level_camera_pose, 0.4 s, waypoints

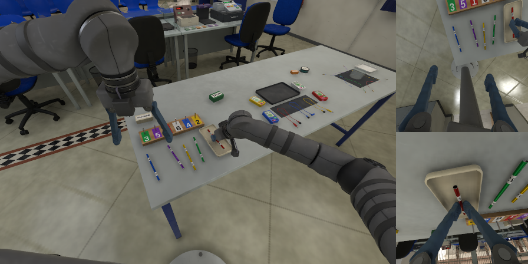R 85 602 522, -25 83 49, -89 0 -45, 7. L -148 335 290, 0 100 0, 100 0 6, 124. Camera 626, 0 73 68, 100 0 0
R521650380475583549411500455007 L463584323500600500600500506124

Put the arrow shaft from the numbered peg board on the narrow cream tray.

R521651380475583549411500455022
